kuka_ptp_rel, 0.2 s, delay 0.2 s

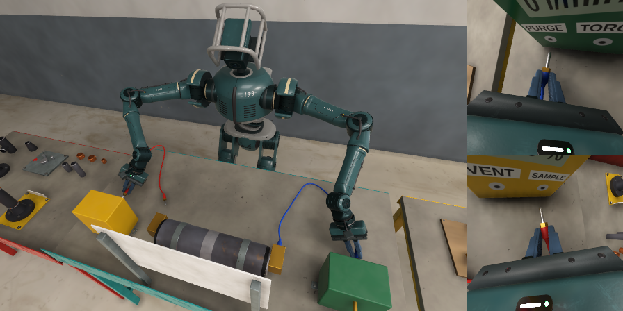R joints 100 58 -120 100 -129 68 -133, 547 -407 58, 45 -42 -79, 3 -88 48, 14. L joints 100 66 -125 81 -126 52 -148, 553 565 46, 43 47 -77, 5 -86 -50, 14. Torso joints 392. Base. Camera 989 319 918, -65 -27 -71, -31 95 -7

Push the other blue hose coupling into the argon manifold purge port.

R: PTP_REL {A1 -0.16, A2 -0.24, A3 -0.01, A4 -0.22, A5 -0.01, A6 -0.08, A7 0.11}
R: GRIP(0.0)
L: PTP_REL {A1 -0.03, A2 -0.04, A3 0.00, A4 -0.07, A5 0.04, A6 -0.03, A7 -0.03}
L: GRIP(0.0)
